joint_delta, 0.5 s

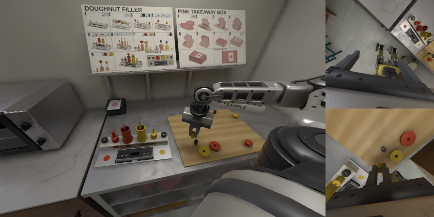R joints 82 94 -90 131 -95 83 -82, 287 -363 107, 0 0 -100, -87 -49 0, 14. L joints 160 39 -119 94 -38 107 -131, 330 200 468, 0 0 -100, 0 -100 0, 110. Torso joints 438. Base. Head -38 36. Camera 109 -53 487, 64 -49 -59, -61 -79 0

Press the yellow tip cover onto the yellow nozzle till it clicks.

R564261504392538555628486 L499503499506499496501500 T503 B500500500 E500500
